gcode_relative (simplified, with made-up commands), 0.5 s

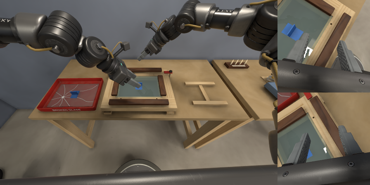R 676 -44 193, 23 61 -75, 92 -38 -2, 55. L 469 -4 194, 18 -64 -75, -96 -29 2, 55. Base. Head -2 50. Camera 127 -4 519, 64 -3 -77, -4 -100 0

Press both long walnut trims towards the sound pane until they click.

T1 G91 G1 X25.7 Y26.3 Z14.2 A1.0 B-1.4 C16.9 S54.9
T2 G91 G1 X-27.2 Y-26.9 Z14.7 A-0.8 B-1.4 C-16.6 S54.9
